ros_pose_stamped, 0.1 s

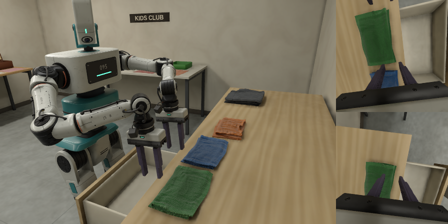R 552 -250 932, 11 0 -99, -99 -5 -11, 50. L 541 -39 932, 11 0 -99, -99 -4 -11, 50. Base. Camera 942 -839 1436, -44 82 -36, 88 46 -3
right_pose: {position: {x: 0.5519, y: -0.2503, z: 0.9324}, orientation: {x: -0.723, y: 0.689, z: -0.038, w: 0.036}}
right_gripper: {position: 0.0498}
left_pose: {position: {x: 0.5412, y: -0.0389, z: 0.9316}, orientation: {x: -0.721, y: 0.691, z: -0.038, w: 0.037}}
left_gripper: {position: 0.0499}
base: {forward: 0.0000, left: 0.0000, turn_left: 0.000}

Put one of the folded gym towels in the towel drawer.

right_pose: {position: {x: 0.5551, y: -0.2429, z: 0.9324}, orientation: {x: -0.726, y: 0.686, z: -0.038, w: 0.037}}
left_pose: {position: {x: 0.5414, y: -0.0319, z: 0.9316}, orientation: {x: -0.727, y: 0.684, z: -0.038, w: 0.038}}
base: {forward: 0.0008, left: 0.0000, turn_left: -0.018}
